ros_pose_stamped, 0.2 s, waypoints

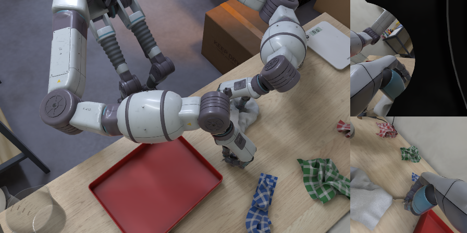R 862 -104 883, -16 -6 -98, 91 38 -17, 0, tips 21 47 153, 29 66 155, 6 58 150. L 711 22 872, 0 0 -100, 65 76 0, 42, tips 21 -27 153, 30 -88 155, 6 -89 154. Base. Camera 1069 -467 1790, -41 29 -87, 58 82 0
right_pose: {position: {x: 0.8618, y: -0.1042, z: 0.8829}, orientation: {x: -0.552, y: -0.829, z: 0.072, w: 0.049}}
right_gripper: {position: 0.0000}
right_thumb: {thumb_x: 0.0209, thumb_y: 0.0470, thumb_z: 0.1531}
right_index: {index_x: 0.0294, index_y: 0.0656, index_z: 0.1548}
right_middle: {middle_x: 0.0060, middle_y: 0.0584, middle_z: 0.1496}
left_pose: {position: {x: 0.7105, y: 0.0218, z: 0.8717}, orientation: {x: 0.344, y: 0.939, z: 0.002, w: 0.002}}
left_gripper: {position: 0.0417}
left_thumb: {thumb_x: 0.0209, thumb_y: -0.0265, thumb_z: 0.1533}
left_index: {index_x: 0.0298, index_y: -0.0877, index_z: 0.1546}
left_middle: {middle_x: 0.0058, middle_y: -0.0895, middle_z: 0.1544}
base: {forward: 0.0000, left: 0.0000, turn_left: 0.000}

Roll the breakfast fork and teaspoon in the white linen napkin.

right_pose: {position: {x: 0.8669, y: -0.1015, z: 0.8829}, orientation: {x: -0.536, y: -0.839, z: 0.073, w: 0.048}}
right_thumb: {thumb_x: 0.0126, thumb_y: 0.0775, thumb_z: 0.1390}
right_index: {index_x: 0.0289, index_y: 0.0503, index_z: 0.1483}
right_middle: {middle_x: 0.0069, middle_y: 0.0461, middle_z: 0.1416}
left_pose: {position: {x: 0.7105, y: 0.0217, z: 0.8717}, orientation: {x: 0.344, y: 0.939, z: 0.002, w: 0.002}}
left_gripper: {position: 0.0415}
left_thumb: {thumb_x: 0.0216, thumb_y: -0.0267, thumb_z: 0.1533}
left_index: {index_x: 0.0297, index_y: -0.0880, index_z: 0.1547}
left_middle: {middle_x: 0.0056, middle_y: -0.0900, middle_z: 0.1543}
